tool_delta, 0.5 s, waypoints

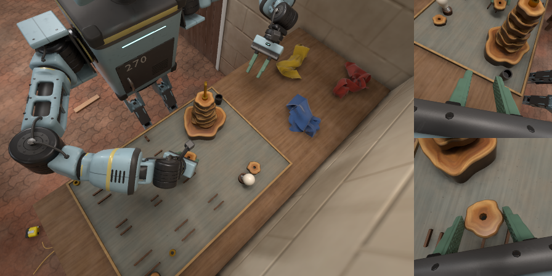R -46 716 234, 22 85 49, 92 -2 -40, 64. L 210 591 554, -40 71 -59, -83 0 56, 36. Base. Camera 794, 4 91 41, 100 -4 0

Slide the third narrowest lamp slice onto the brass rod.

R679492405500518502490 L500500500 B500500500
